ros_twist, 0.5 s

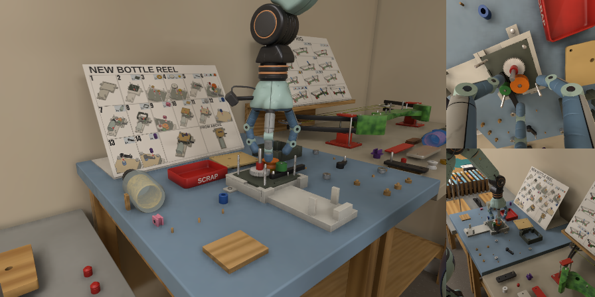R 394 84 77, 1 0 -100, 64 -77 1, 61, tips 0 -39 147, 33 19 147, -33 19 147. Base. Camera -22 525 243, 77 -58 -26, -60 -80 -1

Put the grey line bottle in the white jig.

twist: {linear: {x: 0.042, y: 0.143, z: 0.086}, angular: {x: 0.13, y: 0.01, z: -0.40}}
gripper: {position: 0.092}
thumb: {thumb_x: 0.000, thumb_y: -0.004, thumb_z: 0.000}
index: {index_x: 0.003, index_y: 0.002, index_z: 0.000}
middle: {middle_x: -0.003, middle_y: 0.000, middle_z: 0.000}
cmd_vel: {linear: {x: 0.000, y: 0.000}, angular: {z: 0.000}}
